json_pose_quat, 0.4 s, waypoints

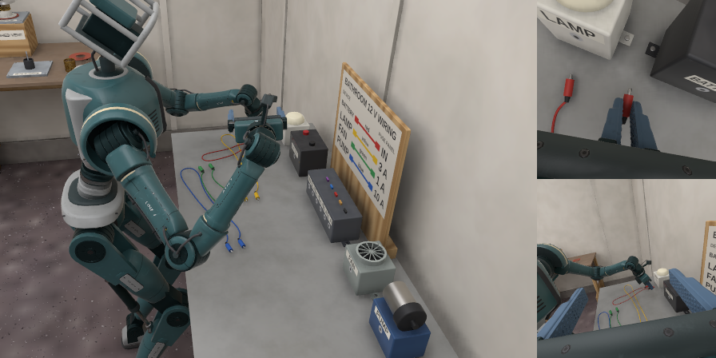R 389 -222 412, 12 99 -7, 99 -11 5, 110. L 542 248 65, 43 4 -90, 15 -99 3, 11. Base. Camera 167 -1312 957, 19 81 -56, 98 -21 3
{"right": {"position": [0.389, -0.222, 0.412], "rotation": [0.440, -0.535, -0.499, -0.520], "gripper": 0.110}, "left": {"position": [0.542, 0.248, 0.065], "rotation": [0.004, -0.972, -0.077, -0.224], "gripper": 0.011}, "base": [0.000, 0.000, 0.000]}

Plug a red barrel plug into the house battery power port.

{"left": {"position": [0.551, 0.165, 0.074], "rotation": [-0.010, -0.975, -0.019, -0.220], "gripper": 0.000}}
